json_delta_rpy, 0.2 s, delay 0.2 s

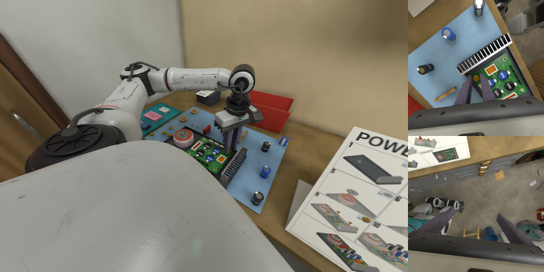R 275 -416 217, 0 0 -100, 0 -100 0, 128. L 391 318 54, 0 0 -100, -100 7 0, 23. Base. Head 58 42. Camera 115 71 438, 40 63 -67, 84 -54 0

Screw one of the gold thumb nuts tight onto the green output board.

{"left": {"rotation": {"roll": 0.0, "pitch": 0.0, "yaw": 6.5}}}
